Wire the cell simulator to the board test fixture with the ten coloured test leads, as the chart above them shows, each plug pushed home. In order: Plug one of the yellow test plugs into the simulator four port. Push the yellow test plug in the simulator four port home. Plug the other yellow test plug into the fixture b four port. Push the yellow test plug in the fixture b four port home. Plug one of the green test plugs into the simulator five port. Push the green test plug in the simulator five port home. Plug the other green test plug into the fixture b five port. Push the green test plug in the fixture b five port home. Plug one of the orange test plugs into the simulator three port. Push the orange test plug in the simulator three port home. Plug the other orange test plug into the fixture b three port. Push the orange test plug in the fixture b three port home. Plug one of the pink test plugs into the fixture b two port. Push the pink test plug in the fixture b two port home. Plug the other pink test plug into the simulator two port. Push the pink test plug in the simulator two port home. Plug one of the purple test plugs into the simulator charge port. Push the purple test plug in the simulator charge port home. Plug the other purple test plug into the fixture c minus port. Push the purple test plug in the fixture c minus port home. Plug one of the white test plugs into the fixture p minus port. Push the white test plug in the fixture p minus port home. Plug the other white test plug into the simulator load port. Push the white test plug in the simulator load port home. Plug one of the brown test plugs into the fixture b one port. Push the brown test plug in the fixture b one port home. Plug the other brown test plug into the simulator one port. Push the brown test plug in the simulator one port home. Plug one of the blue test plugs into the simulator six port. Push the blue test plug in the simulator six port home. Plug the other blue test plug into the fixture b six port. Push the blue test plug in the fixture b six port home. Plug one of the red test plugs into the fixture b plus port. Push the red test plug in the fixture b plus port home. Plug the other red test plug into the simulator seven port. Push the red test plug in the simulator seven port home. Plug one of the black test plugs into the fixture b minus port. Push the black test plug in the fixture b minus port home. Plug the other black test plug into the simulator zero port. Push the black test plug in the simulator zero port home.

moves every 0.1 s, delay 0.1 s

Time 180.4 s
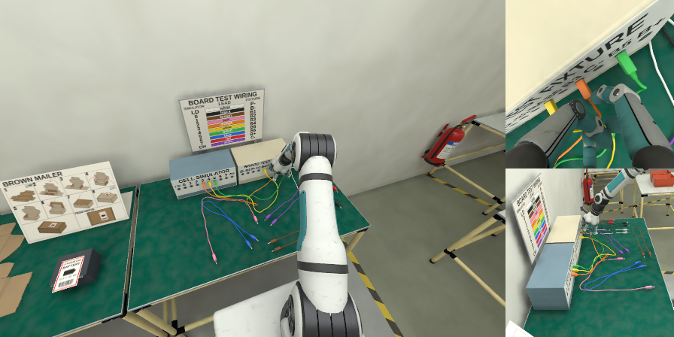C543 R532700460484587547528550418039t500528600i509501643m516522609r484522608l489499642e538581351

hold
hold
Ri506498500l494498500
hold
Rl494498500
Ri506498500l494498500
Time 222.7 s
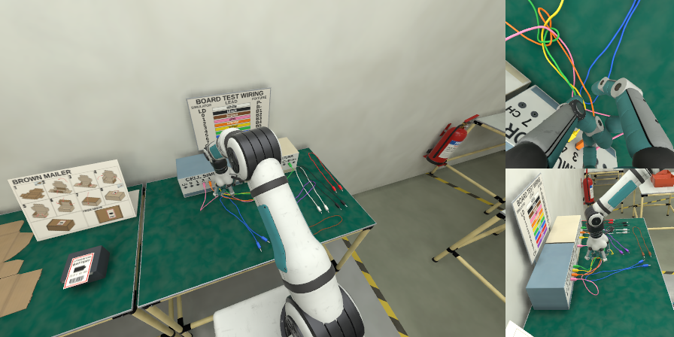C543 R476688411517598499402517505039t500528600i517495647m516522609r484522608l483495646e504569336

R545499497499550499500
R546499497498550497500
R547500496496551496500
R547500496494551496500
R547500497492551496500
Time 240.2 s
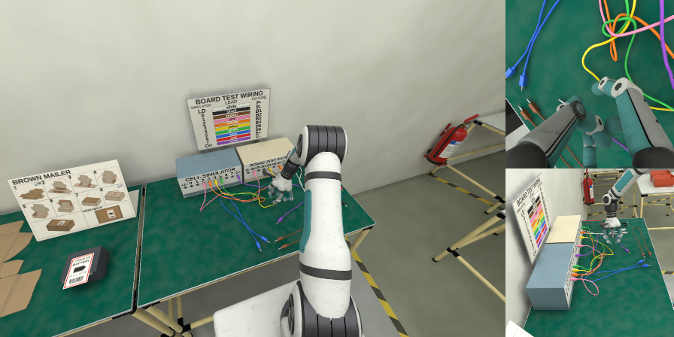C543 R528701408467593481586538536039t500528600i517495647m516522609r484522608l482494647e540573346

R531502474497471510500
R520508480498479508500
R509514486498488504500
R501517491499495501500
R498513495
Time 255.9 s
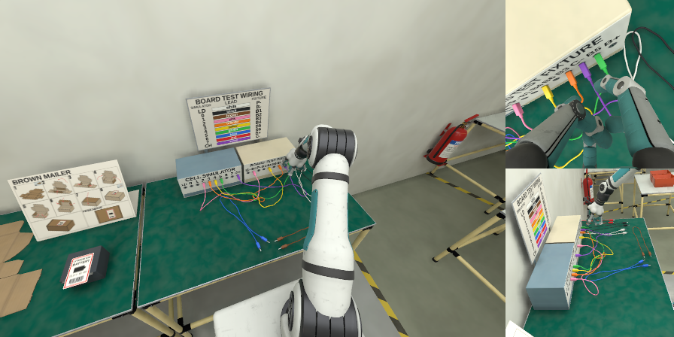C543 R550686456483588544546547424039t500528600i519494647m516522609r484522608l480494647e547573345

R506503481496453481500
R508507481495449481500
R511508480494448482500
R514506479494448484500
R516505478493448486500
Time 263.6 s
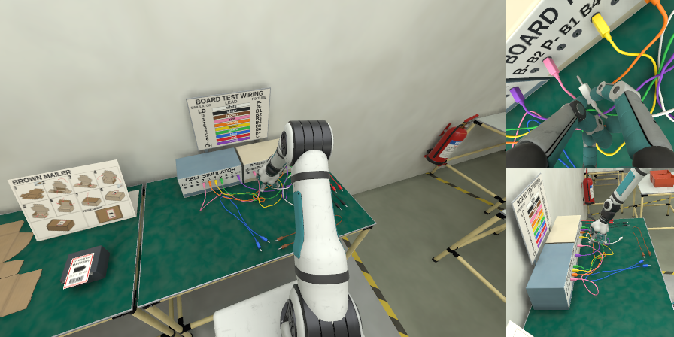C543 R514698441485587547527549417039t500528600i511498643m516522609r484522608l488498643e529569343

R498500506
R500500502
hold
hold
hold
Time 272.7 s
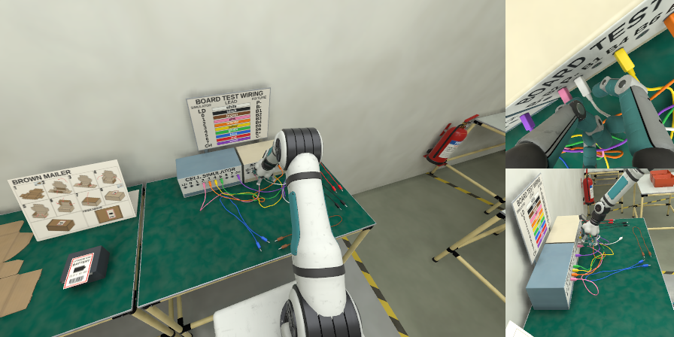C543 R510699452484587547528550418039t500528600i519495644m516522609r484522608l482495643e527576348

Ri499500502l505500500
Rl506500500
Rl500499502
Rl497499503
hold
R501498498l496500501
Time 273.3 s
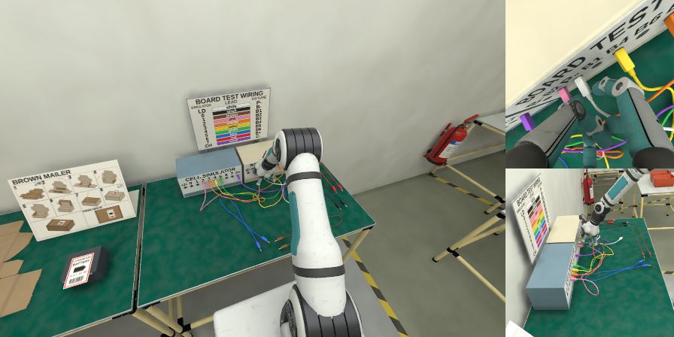C543 R510699452484587547528550418039t500528600i518495646m516522609r484522608l485494646e527576348

R501497497l494500501
R502495495l493500501
R504490490l493500502
R505485485500499500500l499500501
R505483482500495498500l503500500
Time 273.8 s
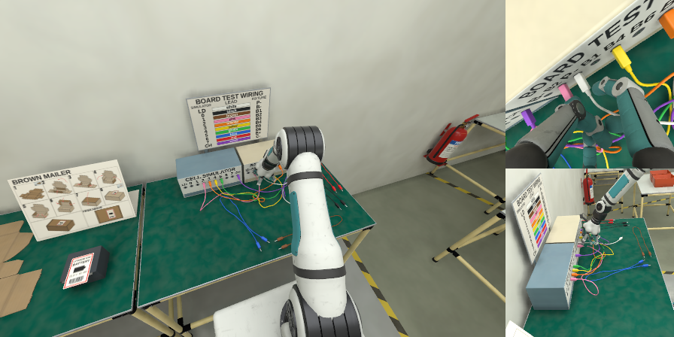C543 R511697450484587547529550418039t500528600i518495646m516522609r484522608l479494647e528573346

R505486481499488494500l505500499
R503495482499477489500
R502503484498465484500
R502507484498456481500
R504508483498451480500
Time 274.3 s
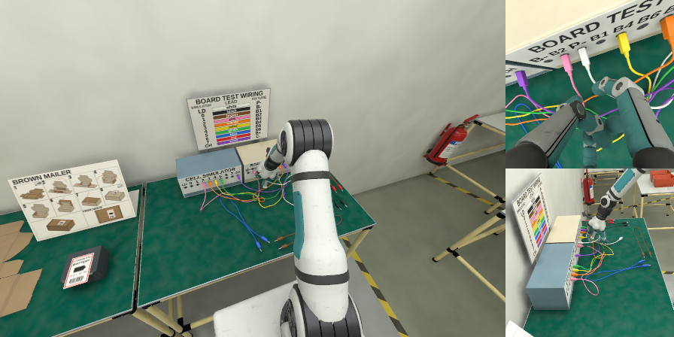C543 R513693441483590541562542433039t500528600i518495646m516522609r484522608l482494647e529567341

R506509482497448480500
R509508482496447481500
R512507482495447482500
R514507482495447483500
R516505483494447485500
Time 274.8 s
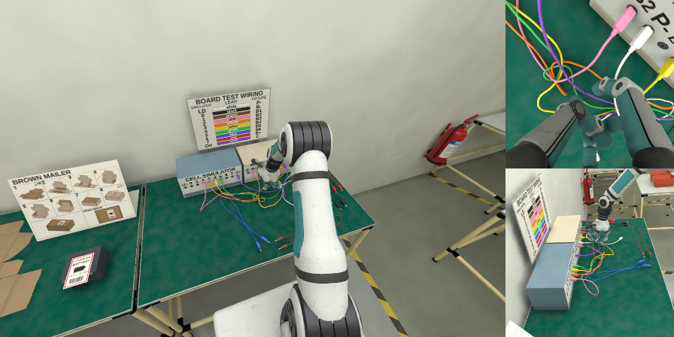C543 R517698430489598518596506528039t500528600i518495646m516522609r484522608l482494647e529569343

R519503483492447486500
R521502483490448487500
R523501484489448488500
R525499485488448489500
R526497486486449490500
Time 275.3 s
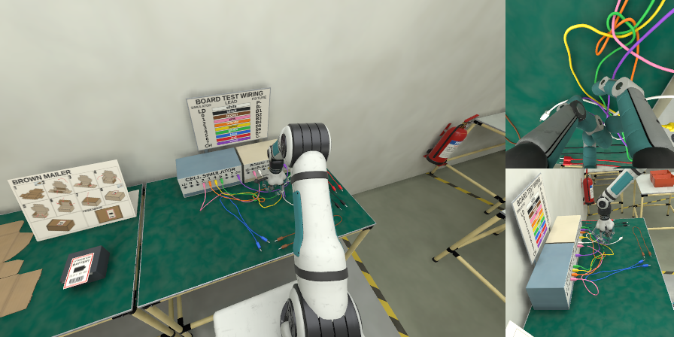C543 R529700420506600498528500596039t500528600i518495646m516522609r484522608l482494647e530571345

R527495488484450491500
R528494489482451491500
R529492489480453492500
R528492491479455493500
R526496493481462494500
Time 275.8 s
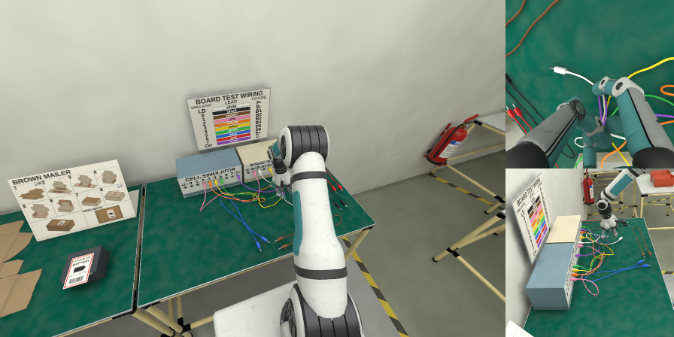C543 R545697414531593483444533576039t500528600i518495646m516522609r484522608l482494647e530574347

R522504494483470496500
R516514495488481497500
R511521496494490498500
R507523496498496499500
R504520497
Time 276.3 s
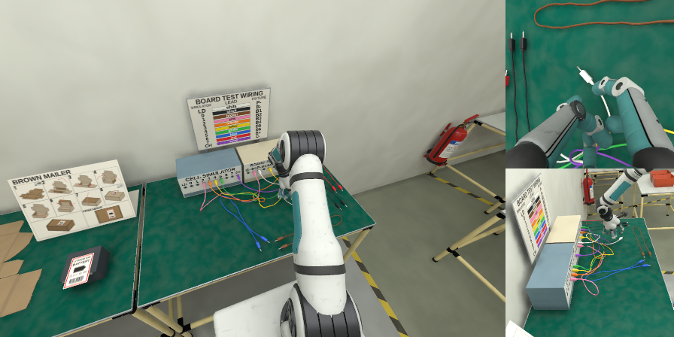C543 R555703412545587478422550538039t500528600i518495646m516522609r484522608l482494647e531581351

R502513498
R501507499
hold
hold
hold
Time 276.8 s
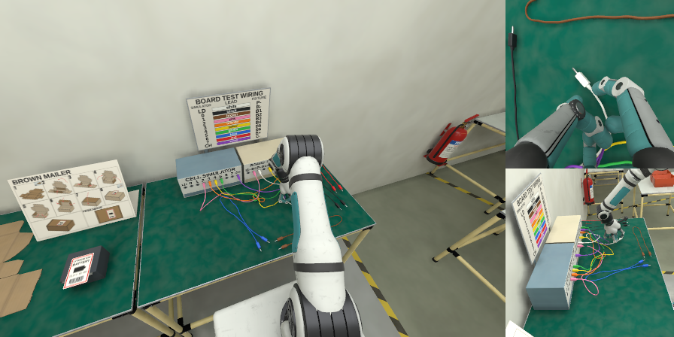C543 R556709411545587478422550538039t500528600i518495646m516522609r484522608l482494647e531583352

R502499498500498500500
R504500498500496500500
R507502497500494500500
R511505496500491500500
R512510495500490500500
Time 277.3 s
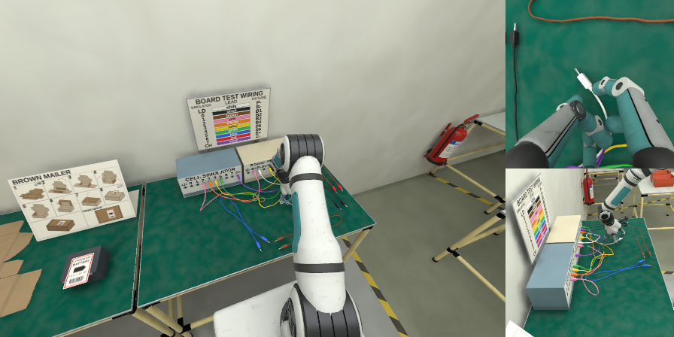C543 R558710411546587481420550532039t500528600i518495646m516522609r484522608l482494647e532582351

R510513496500491500500
R506514497500494500500
R502512498
R500507499
R500503500
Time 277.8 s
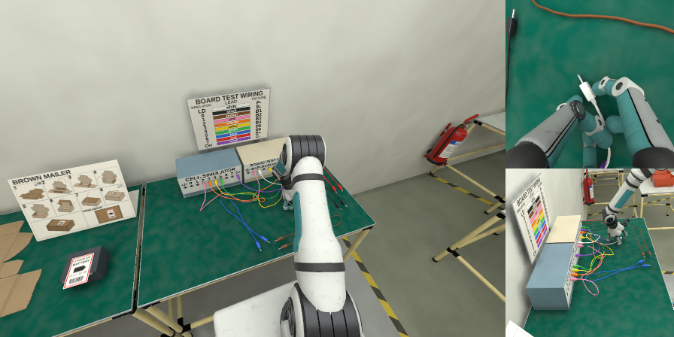C543 R562716410548586486417550523039t500528600i518495646m516522609r484522608l482494647e533584352

R500501499
hold
hold
hold
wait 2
R500500500
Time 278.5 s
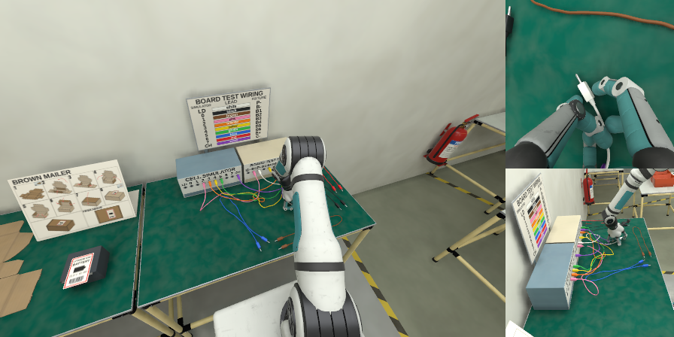C543 R561717410548587486417550523039t500528600i518495646m516522609r484522608l482494647e533585353

hold
hold
hold
Ri491502497l509503497
Ri488503493l513504493
Ri488504493l513504493
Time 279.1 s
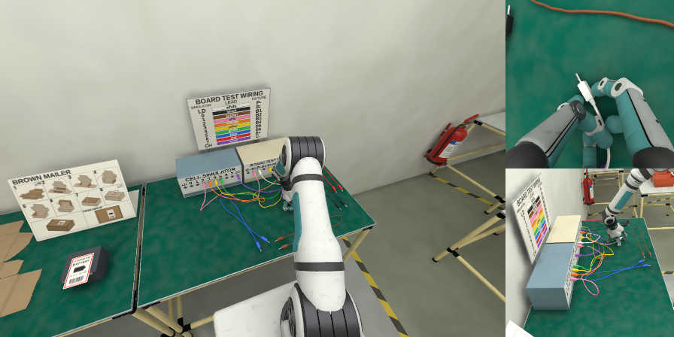C543 R561717410548587486417550523039t500528600i512496644m516522609r484522608l488496645e533585353

Ri488504492l512504492
Ri487502492l513502492
hold
hold
hold
hold
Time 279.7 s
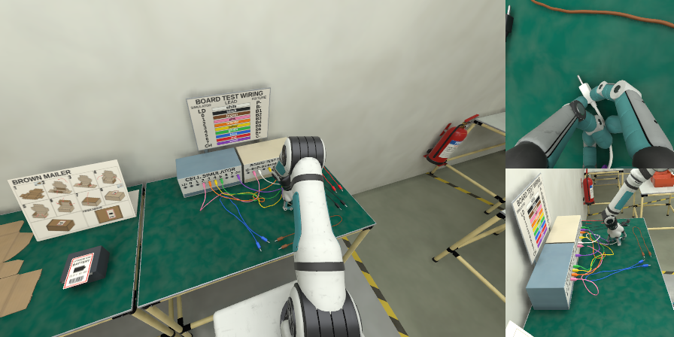C543 R561717410548587486417550523039t500528600i512498643m516522609r484522608l489498644e533585353

R500496499
R500493499
R499484499501502500500
R496477498500507500500
R490472497500517500500
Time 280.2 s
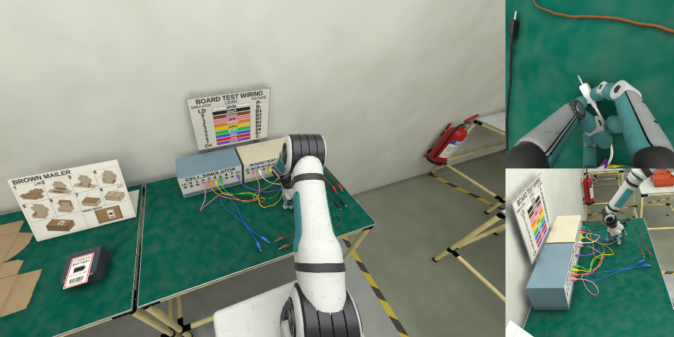C543 R560711410548587484418550527039t500528600i511498643m516522609r484522608l489498644e532581351

R483472497500528500500
R478479496500538500500
R475488494500544500500
R474495492499547501500
R474498492499548501500
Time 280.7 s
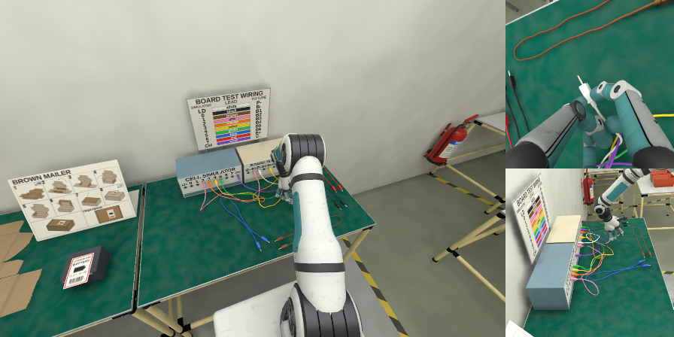C543 R548702406526587458455550574039t500528600i511498643m516522609r484522608l489498644e533584352

R474500491500547500500
R474500490500547500500
R475500489500548501500
R475499489500548501500
R474499488500548501500
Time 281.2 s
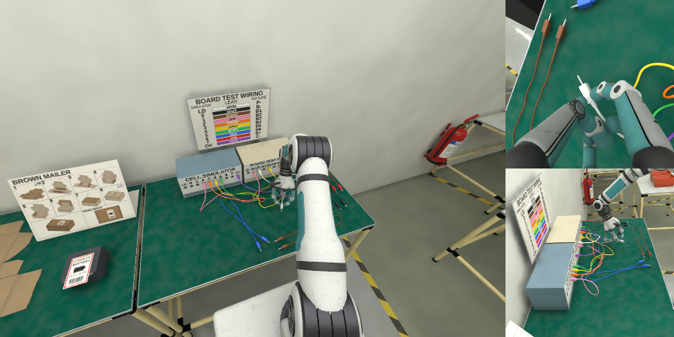C543 R532702401484587453529550582039t500528600i511498643m516522609r484522608l489498644e538583352

R474499487500547501500
R477499487500542501500
R481499489500535500500
R488500492500523500500
R494500496500512501500
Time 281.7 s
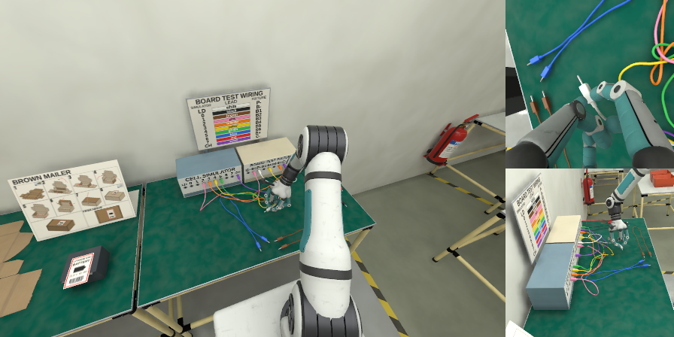C543 R520702397458587474574550545039t500528600i511498643m516522609r484522608l489499644e540572345

R498500498500505501500
R500499499
hold
hold
hold
B500506500
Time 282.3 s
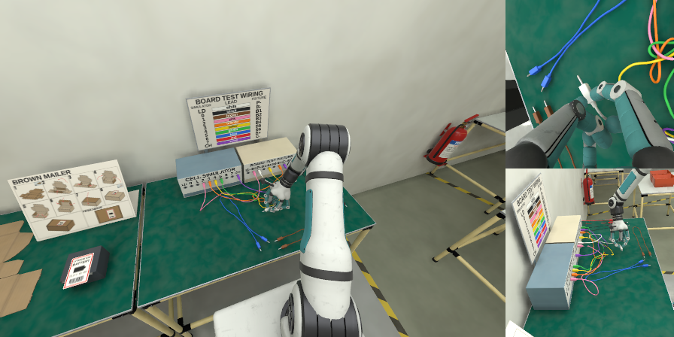C543 R519702396456586475576550542039t500528600i511498643m516522609r484522608l489499644e541571345

B500517500
B500530499
B500542499
B500551499
B501558499
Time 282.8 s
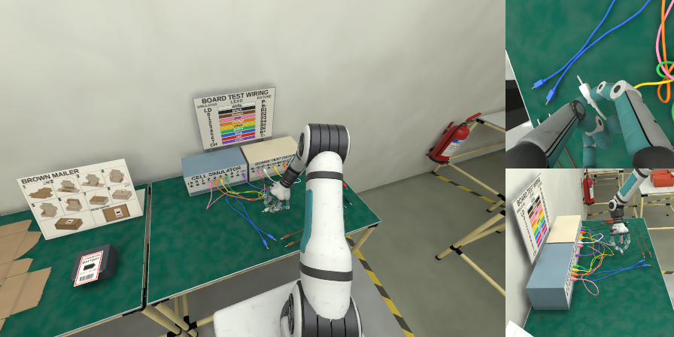C543 R518702396456586475575550542039t500528600i511498643m516522609r484522608l489499644e537571343

B501562499
B500562499
B500560499
B500555499
B500548499
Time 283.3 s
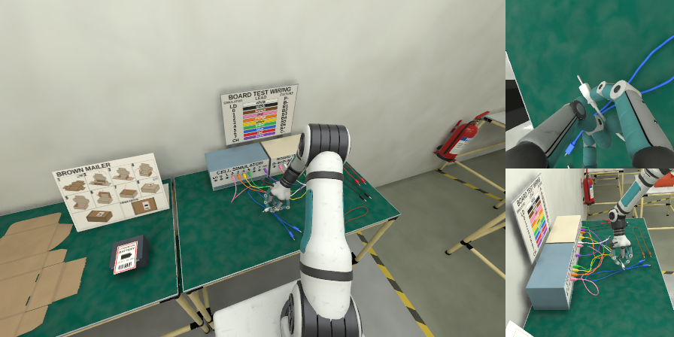C543 R519702396456586475576550542039t500528600i511498643m516522609r484522608l489499644e539571344

B500538499
B501527499
B501514500
hold
hold
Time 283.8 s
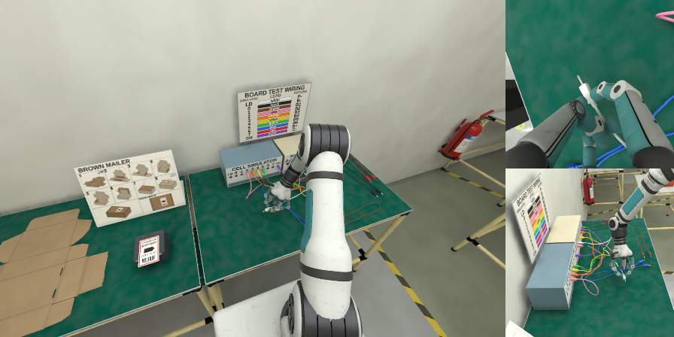C543 R520702397456587476576550542039t500528600i511498643m516522609r484522608l489499644e542571345

hold
hold
hold
hold
hold
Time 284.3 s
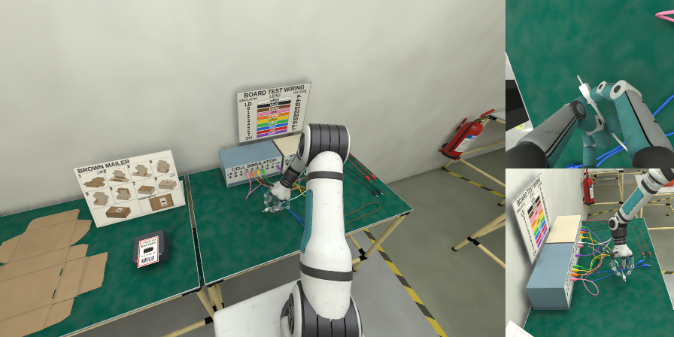C543 R519702396456586475575550542039t500528600i511498643m516522609r484522608l489498644e541571345

R500499499
R498499499
R494499499
R486498500500501500500
R476497501500502500500
R468496501500503500500
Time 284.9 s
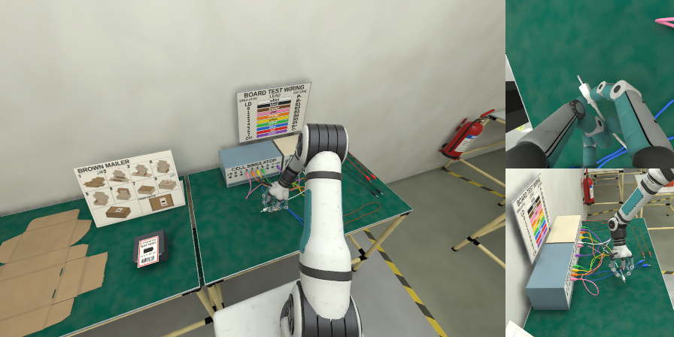C543 R516702396456586476576550542039t500528600i511498643m516522609r484522608l489499644e539571345

R463496502500503500500
R461496502501503500500
R462496502501503500500
R467496501500503501500
R473497501500502501500
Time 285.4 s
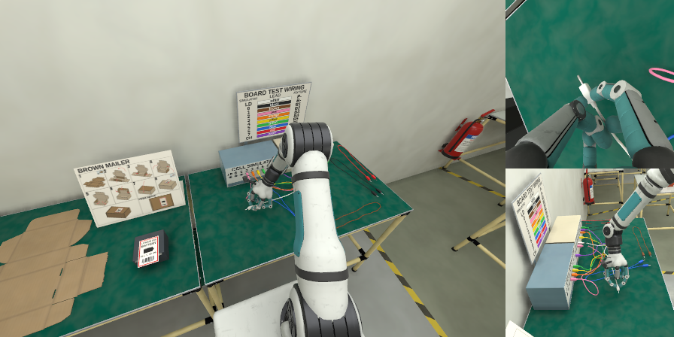C543 R495700398455587478578550537039t500528600i511498643m516522609r484522608l489498644e528570344

R483498500
R492499500500501500500
R498499500
R500499499
hold
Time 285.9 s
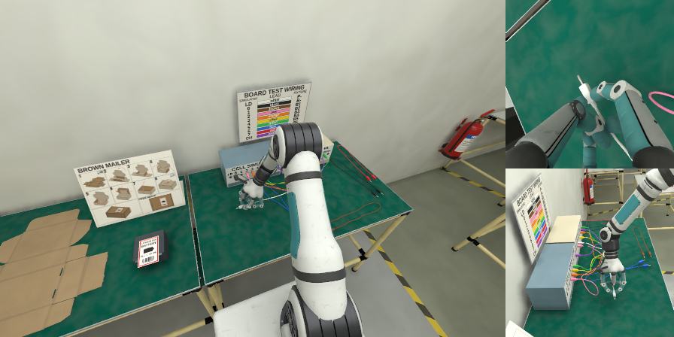C543 R488700398454587479579550536039t500528600i511498643m516522609r484522608l489498644e525570344

hold
R499499500
R496499500
R489498500500502500500
R481498501500503500500
R473497502500503500500
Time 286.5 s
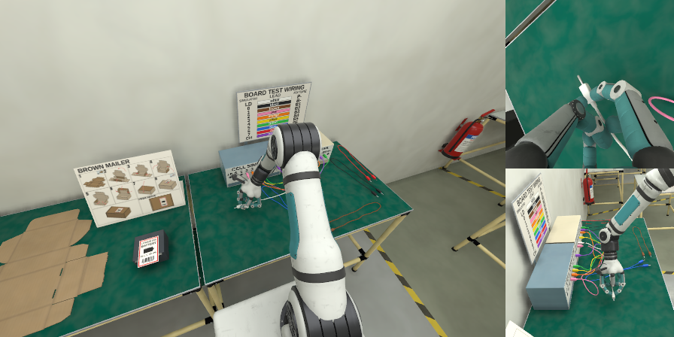C543 R483699399454587480580550534039t500528600i511498643m516522609r484522608l489499644e523570343

R469497503500504500500
R471497503501504501500
R477497502501503501500
R486498501500502500500
R493498500
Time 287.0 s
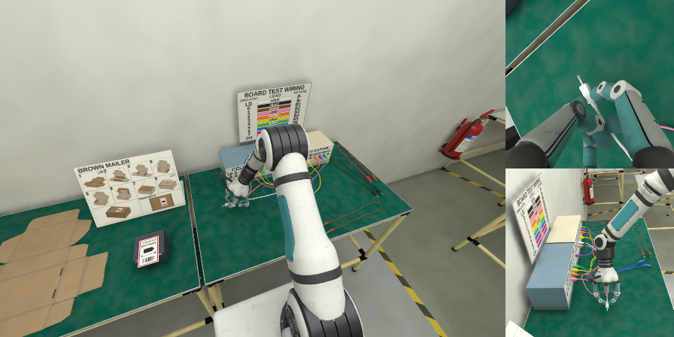C543 R469699400453587483581550529039t500528600i511498643m516522609r484522608l489499644e516571343

hold
hold
hold
hold
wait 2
R502499500
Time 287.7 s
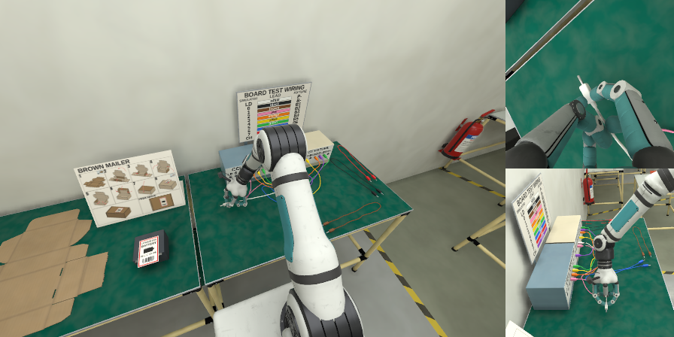C543 R468698400453587483582550529039t500528600i511498643m516522609r484522608l489499644e516571343

hold
hold
hold
R501495500501503499500
R502492501501509497500
R504490505500520492500
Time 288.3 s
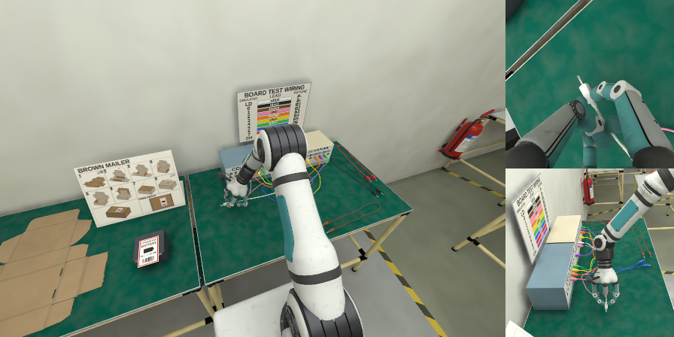C543 R469698401453587484582549528039t500528600i511498643m516522609r484522608l489499644e516570342

R507491509499531488500
R508493512498538490500
R509496514497543494500
R510498515497546498500
R510499515498548501500
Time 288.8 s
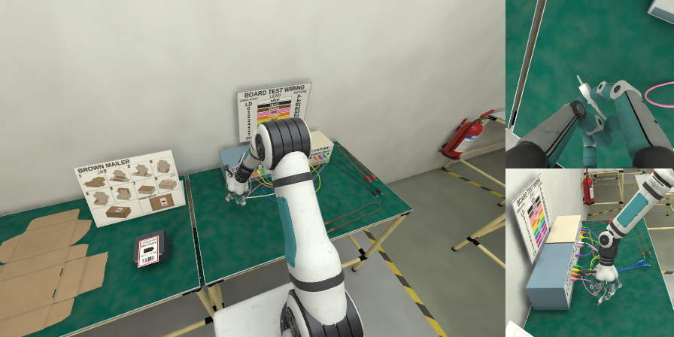C543 R472695407464593506590536474039t500528600i511498643m516522609r484522608l489499644e515563336

R508500518501548505500
R506502521504546507500
R502505524506536507500
R497507527508525506500
R495507526507514504500
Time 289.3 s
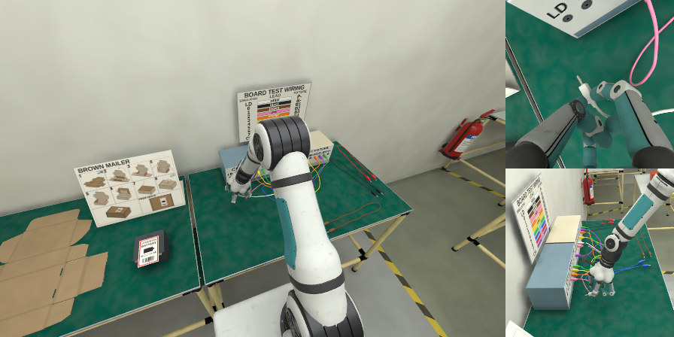C543 R476696419472590535538543418039t500528600i511498643m516522609r484522608l489499644e514562335

R495506522504506502500
R496503516
R497501508
R499500503
hold
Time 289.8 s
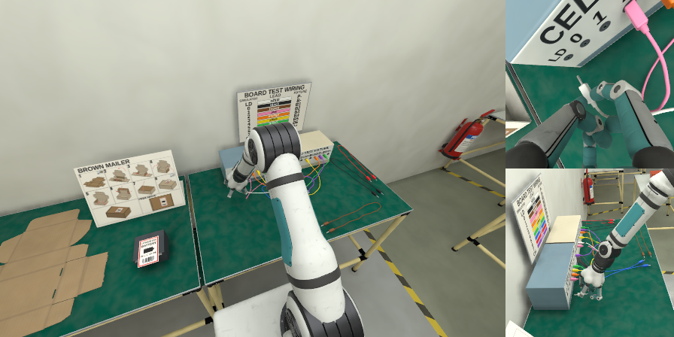C543 R473699430474586544525550417039t500528600i511498643m516522609r484522608l489499644e511568339

hold
R501499500501501500500
R501499501502502500500
R500499505502503501500
R498500510502503501500
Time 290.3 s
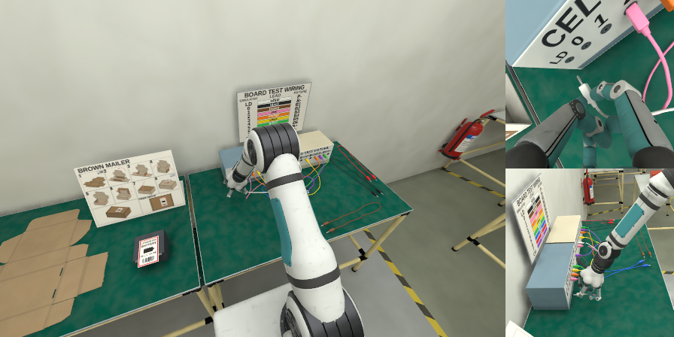C543 R473699431475585546523551417039t500528600i511498643m516522609r484522608l489499644e511569339

R497500514
R496499515
R496498514
R496498512
R498498508
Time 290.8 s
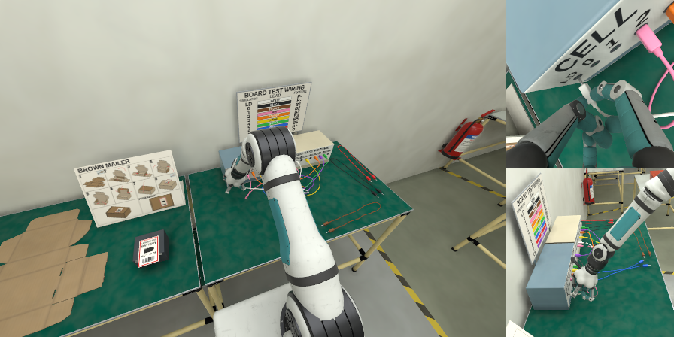C543 R470699439476585547521552417039t500528600i511500642m516522609r484522608l489500643e510573342

R499498505
R500500502
R500500502
R501500500
R501499499
